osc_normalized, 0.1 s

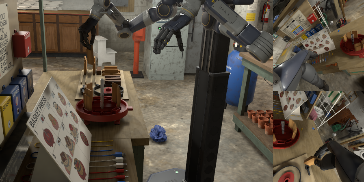R 523 -240 304, -11 -10 -99, 95 29 -13, 5, tips 14 36 125, 25 55 126, 6 57 125, -10 42 56, -22 42 51. L 371 299 384, 0 0 -100, -100 0 0, 96, tips 15 12 123, 21 -106 124, 4 -106 125, -13 -107 122, -28 -104 102. Base. Camera 991 1280 621, -42 -84 -34, -90 43 4

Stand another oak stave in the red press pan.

[0.028, 0.137, 0.033, -0.010, 0.009, 0.060, 1.00, 0.000, 0.000, 0.000, 0.000, 0.000, 0.000, 0.000, 0.000, 0.000, 0.000, 0.000, 0.000, 0.000, 0.000, 0.000, 0.000, 0.002, -0.001, 0.000, 0.000, 0.000, -1.00, 0.000, 0.000, 0.000, 0.000, 0.000, 0.000, 0.000, 0.000, 0.000, 0.000, 0.000, 0.000, 0.000, 0.000, 0.000, 0.000, 0.000, 0.000]
